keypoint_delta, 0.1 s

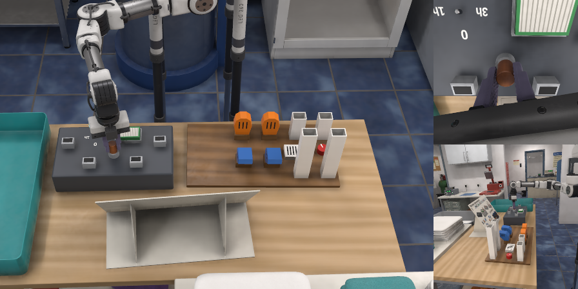R -273 1416 1201, 1 100 -1, 96 0 28, 23. Base. Camera 1541, 2 76 65, 100 -3 0

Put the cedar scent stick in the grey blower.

R500505500522500506478500494 B500500500
